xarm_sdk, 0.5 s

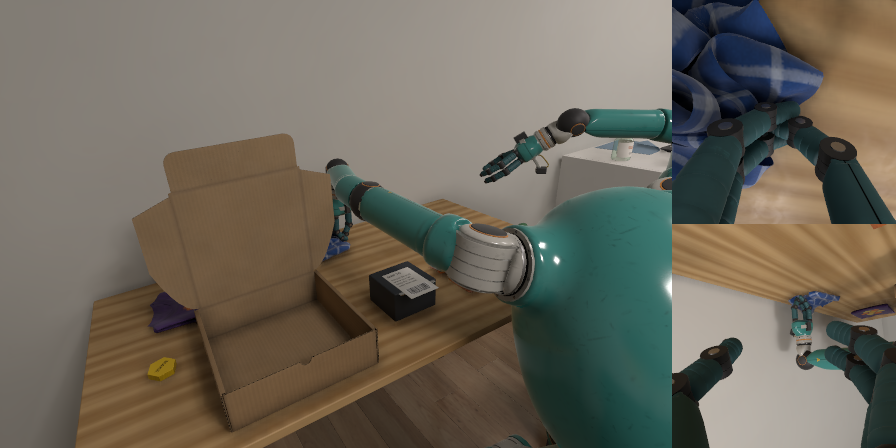R 497 -85 1033, 51 66 -56, -79 61 0, 70, tips 0 -44 146, 12 43 146, -12 43 146. L 720 298 818, 4 -1 -100, 34 -94 2, 0, tips 0 -7 141, 12 5 144, -12 3 143. Base. Camera -398 628 1362, 89 -25 -39, -30 -95 -9
right.set_servo_cartesian([496.7, -85.2, 1033.4, -179.9, 56.1, -127.6])
right.set_gripper_position(470)
right.move_thumb(0.0, -44.1, 145.6)
right.move_index(11.5, 42.6, 146.4)
right.move_middle(-11.5, 42.7, 146.4)
left.set_servo_cartesian([720.5, 298.4, 817.8, 178.8, -2.2, 19.7])
left.set_gripper_position(0)
left.move_thumb(0.0, -7.0, 141.0)
left.move_index(11.5, 4.6, 143.7)
left.move_middle(-11.5, 3.5, 143.2)
base.move(0.0, 0.0, 0.0)

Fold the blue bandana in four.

right.set_servo_cartesian([496.7, -85.3, 1033.3, -179.9, 56.1, -127.6])
right.set_gripper_position(474)
right.move_thumb(0.0, -44.4, 145.6)
right.move_index(11.5, 43.0, 146.5)
right.move_middle(-11.5, 43.1, 146.4)
left.set_servo_cartesian([721.7, 293.4, 846.0, 178.8, -2.2, 19.7])
left.move_thumb(0.0, -23.0, 129.0)
left.move_index(11.5, 19.7, 134.5)
left.move_middle(-11.5, 17.0, 134.3)
